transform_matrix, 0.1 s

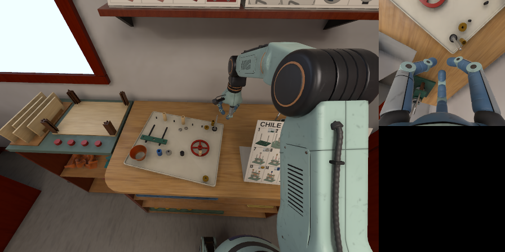R 571 54 166, 0 -1 -100, 100 0 0, 24, tips 0 -20 147, 17 10 147, -17 10 147. Base. Camera 46 215 701, 63 3 -77, 5 -100 0
matrix: -0.002 1.000 -0.004 0.571 1.000 0.002 -0.012 0.054 -0.012 -0.004 -1.000 0.166; gripper: 0.024; thumb: 0.000 -0.020 0.147; index: 0.017 0.010 0.147; middle: -0.017 0.010 0.147
base: 0.000 0.000 0.000

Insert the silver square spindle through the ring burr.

matrix: 0.155 0.988 0.003 0.591 0.988 -0.155 -0.003 0.086 -0.002 0.003 -1.000 0.160; thumb: 0.000 -0.020 0.146
